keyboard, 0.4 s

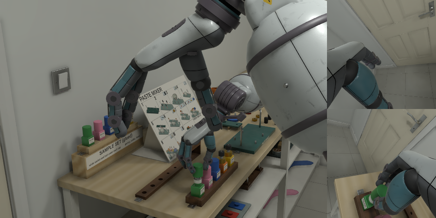R 97 601 1219, 0 100 -1, -97 0 -24, 26, tips 22 34 153, 34 80 155, 8 80 154. L 1 215 593, 0 100 0, 100 0 -3, 119, tips 21 14 152, 30 -130 154, 6 -130 154. Base. Camera 733, -1 31 95, 100 3 0

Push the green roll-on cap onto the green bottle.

R> f16 k1 x15
